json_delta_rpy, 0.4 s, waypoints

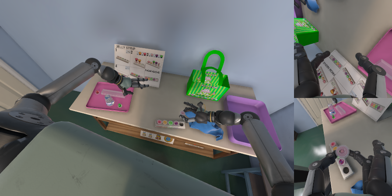R 512 -58 133, 4 85 -53, 98 -14 -14, 19, tips 0 -20 145, 23 81 144, 0 17 146, -23 78 145. L 548 282 173, 36 -48 -80, -38 70 -60, 67, tips 0 43 145, 23 -100 132, 0 -42 147, -23 -103 129. Base. Head 22 55. Camera 122 28 789, 53 21 -82, 38 -93 0

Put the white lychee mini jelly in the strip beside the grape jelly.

{"right": {"position": {"x": -11.9, "y": -4.8, "z": -52.4}, "rotation": {"roll": -8.7, "pitch": -4.9, "yaw": 13.0}, "grip": 0.03, "thumb": {"thumb_x": 0.0, "thumb_y": 6.6, "thumb_z": -2.6}, "index": {"index_x": 0.0, "index_y": -0.4, "index_z": 0.2}, "middle": {"middle_x": 0.0, "middle_y": -10.1, "middle_z": -3.3}, "ring": {"ring_x": 0.0, "ring_y": 0.2, "ring_z": -0.3}}, "left": {"position": {"x": 7.0, "y": 93.8, "z": -24.0}, "rotation": {"roll": 10.6, "pitch": 20.9, "yaw": 33.7}, "grip": 0.54, "thumb": {"thumb_x": 0.0, "thumb_y": -0.4, "thumb_z": 0.0}, "index": {"index_x": 0.0, "index_y": -3.7, "index_z": -3.7}, "middle": {"middle_x": 0.0, "middle_y": -0.3, "middle_z": 0.0}, "ring": {"ring_x": 0.0, "ring_y": 0.4, "ring_z": 0.7}}, "base": {"forward": -0.1, "left": 0.0, "turn_left": 0.0}, "head": {"pan": -0.1, "tilt": 0.0}}
